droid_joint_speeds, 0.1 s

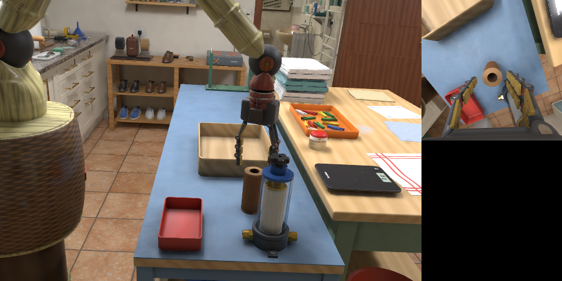R joints 19 31 30 74 0 44 111, 655 -212 152, 0 0 -100, 77 -64 0, 76. Torso joints 302. Base. Camera 241 -1096 597, 28 88 -37, 96 -28 5

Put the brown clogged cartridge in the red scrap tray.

[0.00, 0.13, 0.05, -0.04, 0.00, -0.14, 0.00, 0.42, 0.000, 0.000, 0.000, 0.00]
